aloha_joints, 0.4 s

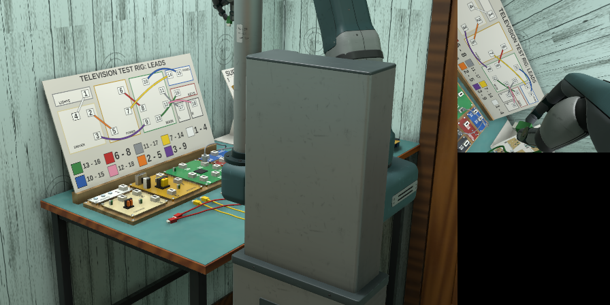R joints -62 19 78 40 -37, 370 557 506, 41 0 -91, -1 100 0, 2, tips 16 35 125, 16 59 125, 7 45 62. Torso joints 695. Base. Camera -1026 -546 698, 75 59 -31, 62 -78 0
[-1.076, 0.333, 1.356, 0.696, -0.647, 0.02, 0.016, 0.035, 0.125, 0.016, 0.059, 0.125, 0.007, 0.045, 0.062, 0.695, 0.000, 0.000, 0.000]

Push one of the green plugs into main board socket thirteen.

[-1.078, 0.331, 1.358, 0.695, -0.647, 0.00, 0.017, 0.043, 0.122, 0.016, 0.051, 0.123, 0.007, 0.045, 0.062, 0.695, 0.092, 0.000, 0.002]
